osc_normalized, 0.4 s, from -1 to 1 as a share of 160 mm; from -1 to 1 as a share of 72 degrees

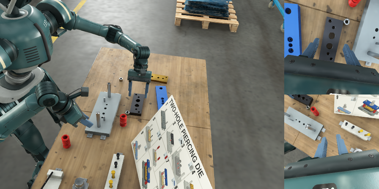R 485 -231 214, 31 44 -84, 82 -58 0, 26. L 536 142 64, 10 -38 -92, -97 -25 0, 68. Base. Camera 876 -784 925, -24 71 -66, 93 37 6

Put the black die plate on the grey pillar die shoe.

[0.000, 0.000, 0.000, 0.000, 0.000, 0.000, 0.52, 0.000, -0.001, -0.018, -0.002, 0.003, 0.000, -0.35, 0.000, 0.000, 0.000]
